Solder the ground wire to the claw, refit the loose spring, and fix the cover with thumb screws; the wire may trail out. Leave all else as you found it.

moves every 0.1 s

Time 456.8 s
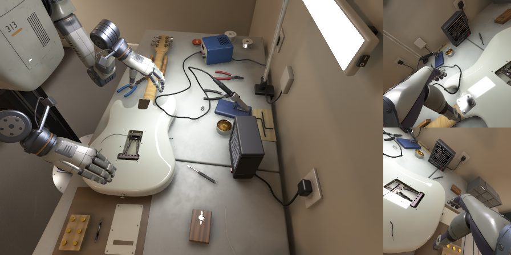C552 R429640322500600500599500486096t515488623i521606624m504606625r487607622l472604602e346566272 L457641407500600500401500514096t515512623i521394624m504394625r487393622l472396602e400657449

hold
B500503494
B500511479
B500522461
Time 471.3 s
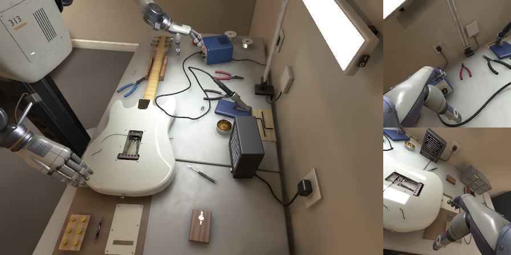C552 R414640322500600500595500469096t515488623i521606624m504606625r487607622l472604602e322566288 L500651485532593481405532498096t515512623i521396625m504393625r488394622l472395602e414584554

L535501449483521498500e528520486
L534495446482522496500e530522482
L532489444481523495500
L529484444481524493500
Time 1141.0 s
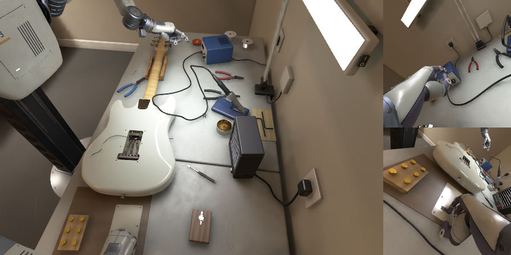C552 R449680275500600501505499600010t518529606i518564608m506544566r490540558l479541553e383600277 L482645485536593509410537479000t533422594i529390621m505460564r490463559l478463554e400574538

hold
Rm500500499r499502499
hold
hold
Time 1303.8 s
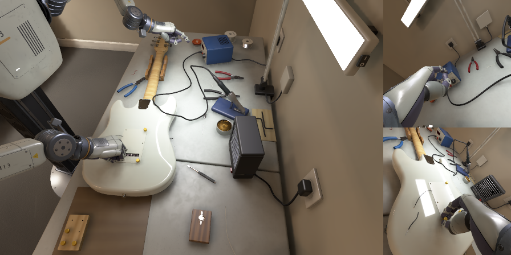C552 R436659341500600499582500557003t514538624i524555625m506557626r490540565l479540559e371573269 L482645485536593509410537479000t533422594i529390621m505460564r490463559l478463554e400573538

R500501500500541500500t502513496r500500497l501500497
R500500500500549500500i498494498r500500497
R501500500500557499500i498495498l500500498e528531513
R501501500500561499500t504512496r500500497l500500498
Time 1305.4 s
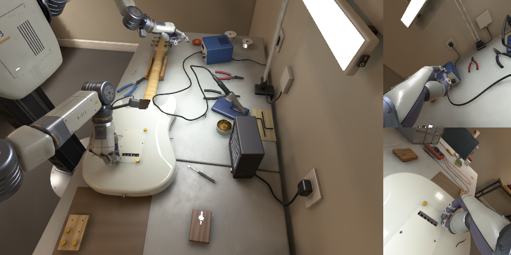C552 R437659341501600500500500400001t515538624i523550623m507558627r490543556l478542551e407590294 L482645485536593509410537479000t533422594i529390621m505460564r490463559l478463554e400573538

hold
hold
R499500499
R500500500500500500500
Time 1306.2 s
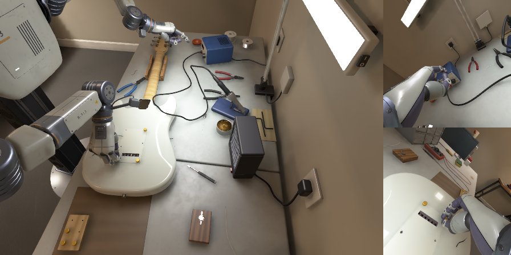C552 R437659342502600499500499400000t515539624i523551624m505557627r490543556l478542551e407590295 L482645485536593509410537479000t533422594i529390621m505460564r490463559l478463554e400573538

R499500499500500501500t501504499i500501500m500496498
R497501498t501499500m500501500e500493498
Rt501497500i500503500m500503500
R497501498500500501500t500495500i500506501m500505500
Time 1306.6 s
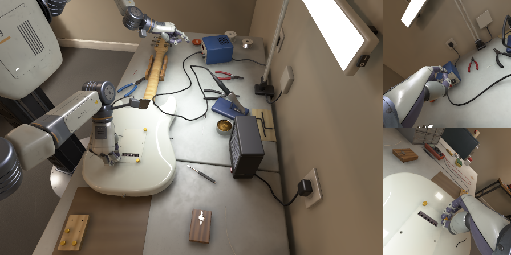C552 R437659341501600499500499400003t515536625i523550623m505559627r490543556l478542551e408588295 L482645485536593509410537479000t533422594i529390621m505460564r490463559l478463554e400573538

Rt500494499i501511501m501505499r500499502l500499501
Rt500495500i501513502m501503499r500498506l501498505
Ri501512502m501501499r500499504l500499504
Rt500499500i500504501r501497504l500499503
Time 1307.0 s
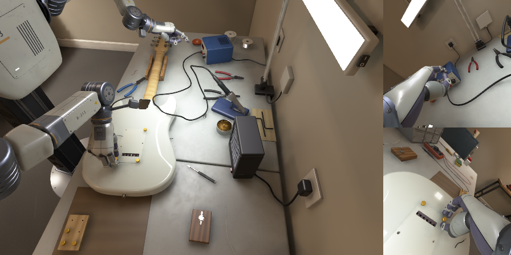C552 R436659341501600499500499400018t515531624i524564625m506564626r490541560l478540555e407588295 L482645484536593509410537479000t533422594i529390621m505460564r490463559l478463554e400573538

Ri500499500m501499500r500498504l500500502
R500498500i500497500
R500489500r500500502l501500502e502487501
R500478499500498500500r500500502e502471499
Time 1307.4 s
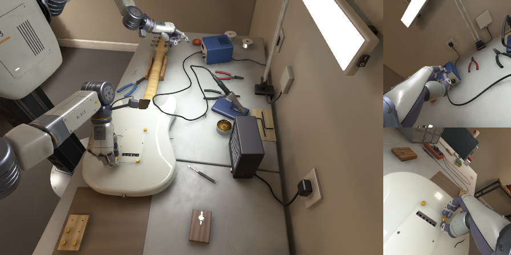C552 R436658341500600500500500400017t515531624i524563625m507563626r490539564l478540557e408587294 L482645485536593509410537479000t533422594i529390621m505460564r490463559l478463554e400573538

R497472495500486500500l500500502e495458491
R493473488500472500500r500501501l500500502e482460479
R489482481500458500500r500501501e468468469
R488493477500451500500
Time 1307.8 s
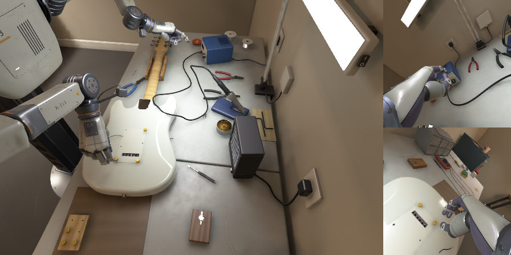C552 R434649337501600500529500404017t515531624i524563626m507563626r490540566l478540559e402573289 L482645485536593508410537479000t533422594i529390621m505460564r490463559l478463554e400573538

R487499475500447500500
R487500475500446500500
R487499477500447500500e411504452
R487499477500447500500e402510460
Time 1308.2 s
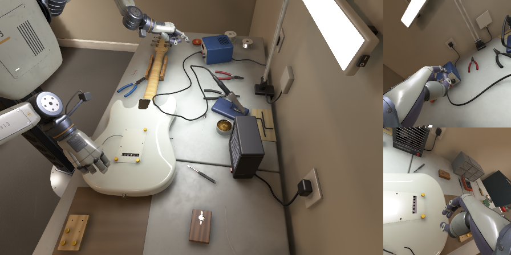C552 R429649329500600500583500444017t515531624i524563626m507563626r490540566l478540559e377570272 L482645485536593508410537479000t533422594i529390621m505460564r490463559l478463554e400573538

R487500477500449500500
R488500477500453499500
R490500480500458499500
R492500483500463499500
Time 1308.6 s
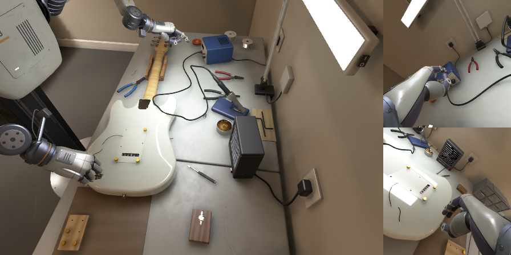C552 R424649321500600500600500503017t515531624i524563626m507563626r490540566l478540559e344573264 L482645485536593509410537479000t533422594i529390621m505460564r490463559l478463554e400573538

R494500485500467500500
R494500486500469500500
R494500485500469500500
R493500485500468499500e485508501
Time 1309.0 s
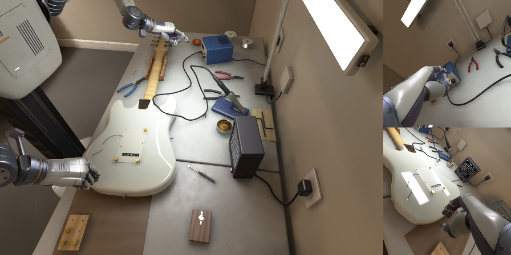C552 R422649315500600500590500543017t515531624i524563626m507563626r490540566l478540559e333575264 L482645485536593509410537479000t533422594i529390621m505460564r490463559l478463554e400573538

R493500485500468500500e492510500
R492500485500466500500e499509499
R491500484500461500500e505505498
R490500482500457500500e512502498
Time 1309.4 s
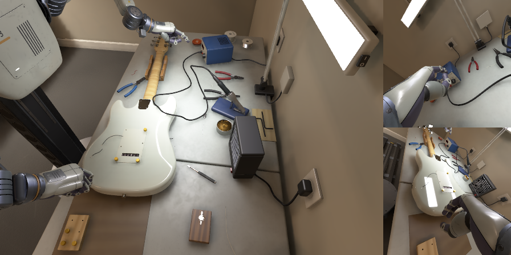C552 R419649309500600499564500577017t515531624i524563626m507563626r490540566l478540559e331578265 L482645485536593509410537479000t533422594i529390621m505460564r490463559l478463554e400573538

R489500480500452500500
R488499479500449500500
R488499478500446500500
R487500477500445500500
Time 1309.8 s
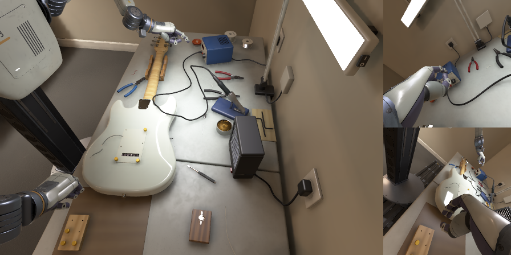C552 R414648302501600500506500600017t515531624i524563626m507563626r490540566l478540559e340578264 L482645485536593509410537479000t533422594i529390621m505460564r490463559l478463554e400573538

R488501476500446500500e534496501
R488505475499447501500e532496502
R489519475499457501500e529499503
R491535475498468501500
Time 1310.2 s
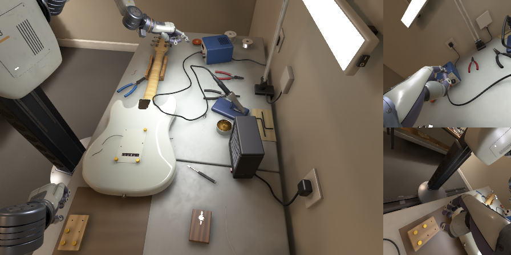C552 R410650293501600501444500583017t515531624i524563626m507563626r490540566l478540559e352577264 L482645485536593509410537479000t533422594i529390621m505460564r490463559l478463554e400573538

R494540479499483501500
R497534485499493500500
R499521492
hold
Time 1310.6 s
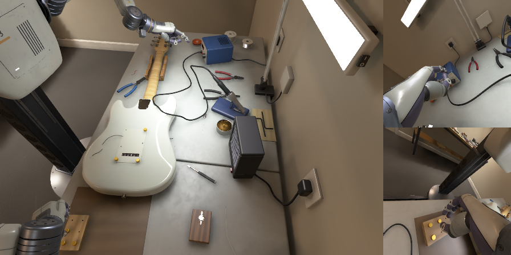C552 R408663287500600500433500574017t515531624i524563626m507563626r490540566l478540559e356580265 L482645485536593509410537479000t533422594i529390621m505460564r490463559l478463554e400573538

hold
hold
hold
R500507501
